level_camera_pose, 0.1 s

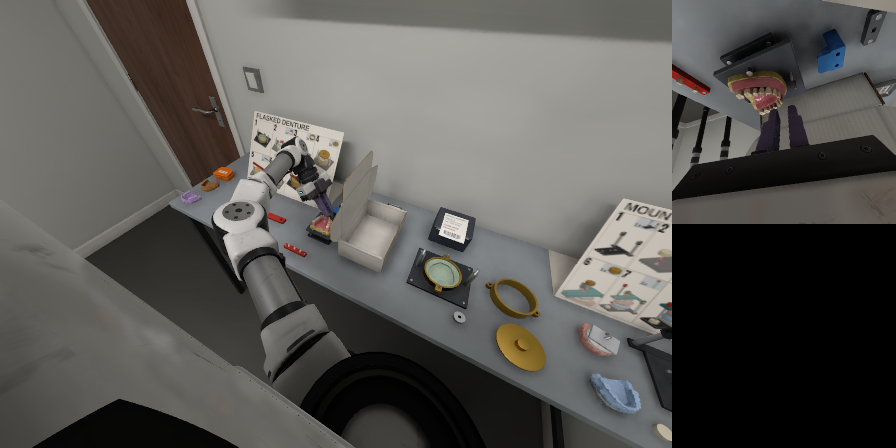R -27 533 555, 45 82 -36, 62 1 79, 13. Base. Head 28 47. Camera 627, 0 73 68, 100 0 0
R493633389545582464562501579013 B500500500 E500500

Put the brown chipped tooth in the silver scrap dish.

R493635389
